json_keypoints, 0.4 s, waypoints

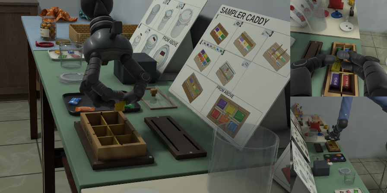R 705 -201 92, 27 -66 -69, -93 -38 -1, 7, tips 0 -19 159, 15 5 159, -15 17 161. Camera 735 -1021 390, 2 95 -32, 100 0 6
{"arm": {"points": [671.8, -121.6, 175.8, 717.3, -196.2, 92.5, 692.0, -206.5, 92.4], "thumb": [0.0, -18.9, 159.1], "index": [15.2, 4.8, 158.6], "middle": [-15.2, 17.0, 160.6]}}

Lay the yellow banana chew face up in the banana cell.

{"arm": {"points": [674.6, -135.9, 166.2, 717.9, -213.8, 85.3, 700.4, -223.2, 87.3], "thumb": [0.0, -15.1, 157.1], "index": [15.2, 5.7, 158.8], "middle": [-15.2, 11.1, 157.3]}}
